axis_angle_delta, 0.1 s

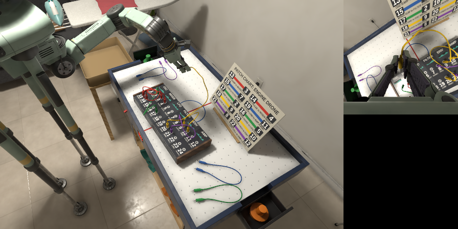R 597 -450 1018, 45 -26 -86, -75 -63 -20, 11. Base. Camera -47 -921 1660, 48 41 -78, 65 -76 0

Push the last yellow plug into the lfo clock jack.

position: -7.3 -0.3 -0.1; rotation: -0.67 -0.24 0.70 11.0; gripper: 0.8
base: 0.0 0.0 0.0
